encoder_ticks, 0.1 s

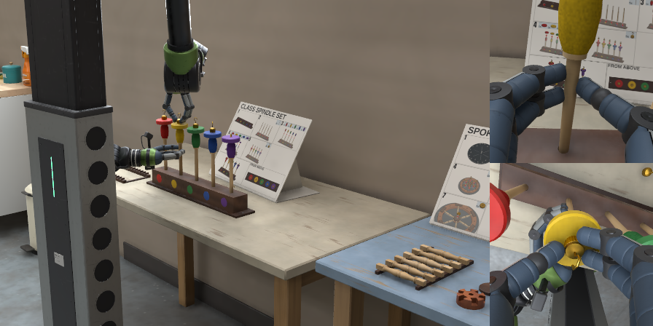R joints -42 13 87 34 -84 116, 408 152 261, 1 -4 -100, 31 -95 4, 12, tips 0 -15 144, 12 13 145, -12 16 146. L joints 16 -14 49 111 -76 -58, 403 150 146, 99 -15 1, -15 -99 0, 7, tips 0 12 145, 12 -12 146, -12 -12 146. Torso joints 837. Base. Camera -1139 -1610 740, 70 66 -26, 68 -73 0
1569,2200,3038,2438,1093,3363,12,0,-15,144,12,13,145,-12,16,146,2230,1892,2608,3315,1187,1394,7,0,12,145,12,-12,146,-12,-12,146,837,0,0,2048

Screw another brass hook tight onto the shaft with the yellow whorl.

1576,2267,2944,2488,875,3032,12,0,-14,144,12,12,145,-12,15,146,2357,1942,2568,3113,1052,1434,0,0,1,140,12,-3,142,-12,-1,141,837,0,0,2048
